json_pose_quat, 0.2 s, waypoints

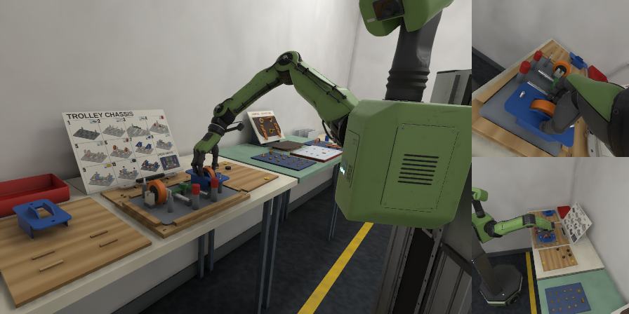R 503 -334 87, -1 -3 -100, 54 84 -4, 50, tips 15 15 124, 24 80 125, 6 81 125, -10 41 63. Base. Camera 313 544 383, 10 -96 -26, -99 -11 6
{"arm": {"position": [0.503, -0.334, 0.087], "rotation": [0.002, -0.283, -0.959, 0.018], "gripper": 0.050, "thumb": [0.015, 0.015, 0.124], "index": [0.024, 0.080, 0.125], "middle": [0.006, 0.081, 0.125], "ring": [-0.010, 0.041, 0.063]}, "base": [0.000, 0.000, 0.000]}

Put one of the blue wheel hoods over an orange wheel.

{"arm": {"position": [0.504, -0.335, 0.111], "rotation": [0.008, -0.271, -0.963, 0.005], "ring": [-0.010, 0.040, 0.066]}}
